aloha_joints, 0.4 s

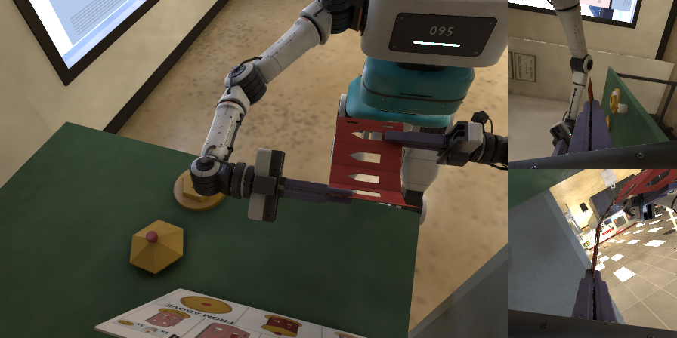R joints 68 40 -54 51 -27 86 -48, 582 -168 232, -1 100 0, -80 -1 61, 1. L joints 32 41 -51 122 117 -32 46, 347 -73 158, 1 -100 -1, -29 0 -96, 1. Torso joints 322. Base. Camera 950 -211 755, -59 -20 -78, -23 97 -6
[0.559, 0.724, -0.897, 2.133, 2.043, -0.554, 0.797, 0.01, 1.184, 0.700, -0.939, 0.884, -0.469, 1.509, -0.831, 0.01, 0.322, 0.000, 0.000, 0.000]

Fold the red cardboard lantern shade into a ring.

[0.640, 0.736, -0.944, 2.111, 2.113, -0.530, 1.101, 0.00, 1.126, 0.734, -0.863, 0.981, -0.502, 1.482, -1.113, 0.00, 0.322, 0.000, 0.000, 0.000]
